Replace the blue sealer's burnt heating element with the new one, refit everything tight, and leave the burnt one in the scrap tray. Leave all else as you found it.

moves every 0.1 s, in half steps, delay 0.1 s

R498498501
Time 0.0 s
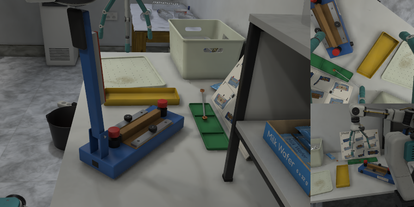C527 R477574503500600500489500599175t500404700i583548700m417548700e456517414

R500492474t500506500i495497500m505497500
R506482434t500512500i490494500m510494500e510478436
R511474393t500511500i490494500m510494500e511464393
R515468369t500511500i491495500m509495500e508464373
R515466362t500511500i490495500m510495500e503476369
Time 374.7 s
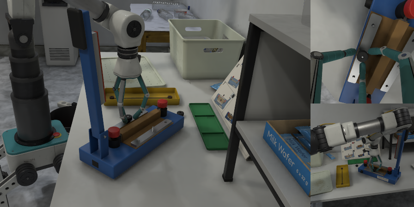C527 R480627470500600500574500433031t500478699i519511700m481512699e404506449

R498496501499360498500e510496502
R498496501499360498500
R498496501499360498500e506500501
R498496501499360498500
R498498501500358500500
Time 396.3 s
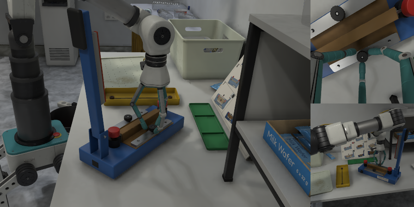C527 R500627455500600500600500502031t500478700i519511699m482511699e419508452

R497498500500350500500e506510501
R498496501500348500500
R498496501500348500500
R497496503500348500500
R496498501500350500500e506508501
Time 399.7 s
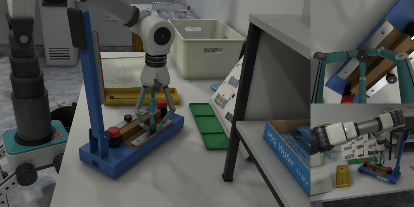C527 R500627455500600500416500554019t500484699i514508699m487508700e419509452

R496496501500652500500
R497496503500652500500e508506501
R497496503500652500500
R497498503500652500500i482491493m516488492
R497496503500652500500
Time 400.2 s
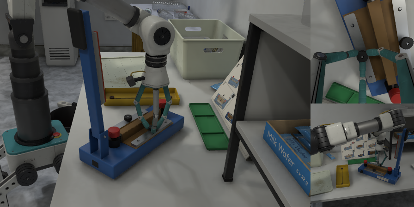C527 R500627455500600500502500600019t500484699i514508699m487508700e419509452

R497496503500652500500
R497496503500652500500e510506502
R497496503500652500500
R497496503500650500500
R497496503500650500500
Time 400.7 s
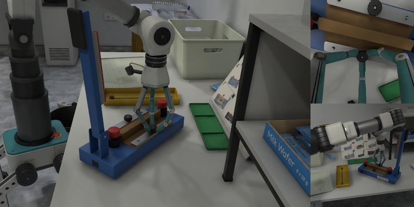C527 R500628455500600500586500550019t500484699i514508699m486508699e419508452

R497496503500652500500e508508501
R498496501500652500500
R498496501500652500500
R498496501500652500500
R497496503500652500500
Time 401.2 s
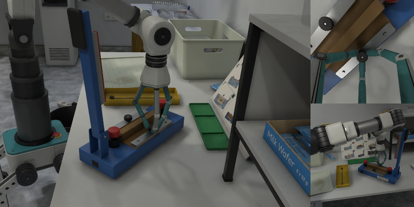C527 R500628455499600500588501453019t500484699i513509699m486508699e419508452

R497496503500652500500e510504502
R497496503500652500500
R497496503500652500500
R497496503499650498500
R497496503497650500500e506508501
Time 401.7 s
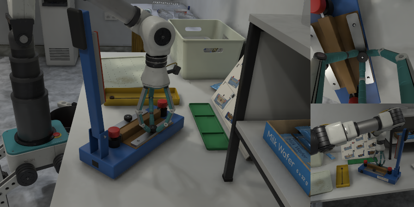C527 R500628455499600501505501400019t500485699i514509699m486508699e420507453

R497496503498652501500t500513496i484489493m518488493
R498496501500628500500
R497496500500584500500
Rt500511496i485491494m514489494
Rt500509497i487493495m511491495
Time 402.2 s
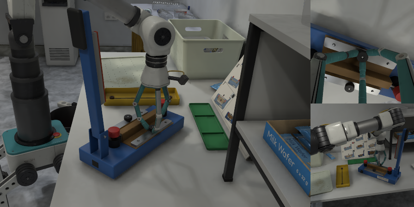C527 R500628455499600500424500435019t500484699i514508699m487509699e420507453

hold
hold
R497496503500496500500t500508498i491495497m509493497
R497496503500486500500t500503499i497498499m503498499
R497496503500450500500t500499500i501500500m500501500
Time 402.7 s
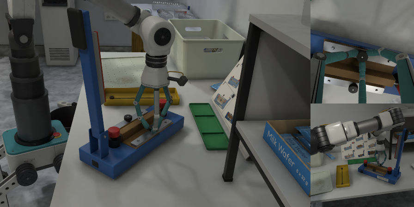C527 R500628455499600500420500439020t500484699i514508699m486508699e420507453

R497496503500410500500t500499500i501500500m499501500
R497496503500378500500t500498500i502500500m499501500
R497498500502362499500t500498500i502500500m498501500
R497498500502358499500t500497500i502501500m498501500e506508501
R497498500502356499500m497501500
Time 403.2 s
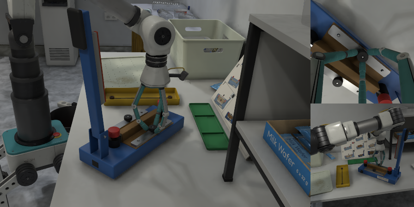C527 R500628455499600500465500406025t500481699i517510700m484510700e420507453

R498496501500354500500
R497496503500354500500t500499500e504514499
R497496503500354500500
R497498503500356500500
R497498500500356500500
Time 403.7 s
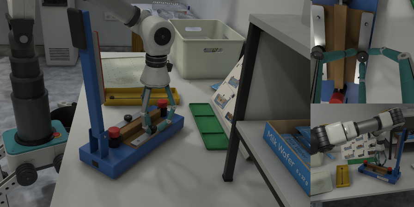C527 R500628455499600500558500419030t500478699i518511700m481511700e420508453

R498498501500354500500
R498496501502354499500e503508500
R498496501502354499500
R497496500500356500500
R496496501500356500500
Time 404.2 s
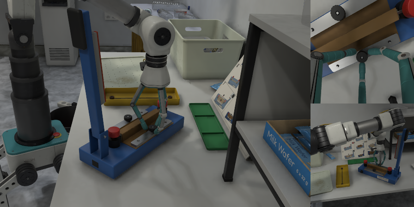C527 R500628455500600500600500503030t500478699i518511700m481511700e419508452

R496498501500354500500e506510501
R497498503500354500500
R498498501500354500500
R498496501500356500500
R498496501500356500500
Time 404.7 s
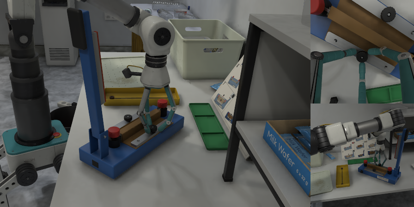C527 R500628455500600500553500585030t500478699i518511700m481511700e419509452

R497496500500354500500e502512499
R497498500502354499500
R497498503502362499500
R497498503502398499500
hold
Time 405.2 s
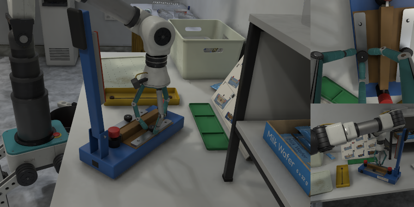C527 R500628455499600500459499591030t500478699i518511700m481511700e419510452

hold
hold
R498496501
hold
Rt500505500i495497500m505497500
hold
